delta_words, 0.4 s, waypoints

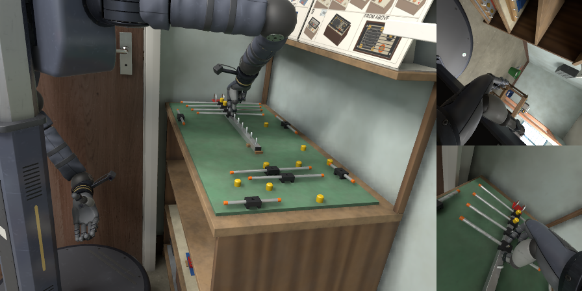R 81 373 1232, 0 100 2, -22 -2 98, 12, tips 15 28 124, 15 65 125, 7 45 63, -10 43 56, -22 42 51. L -332 596 841, 7 -48 -87, -47 -79 40, 96, tips 15 12 123, 21 -106 124, 4 -106 125, -13 -107 122, -28 -104 102. Base. Camera 1217, 3 38 92, 100 -9 0

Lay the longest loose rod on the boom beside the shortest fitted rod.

R right 3 up 30 near 15 tipaway 0 open 2t500498500i500502500m500497505r500499505l500499504 L right 0 B500500500
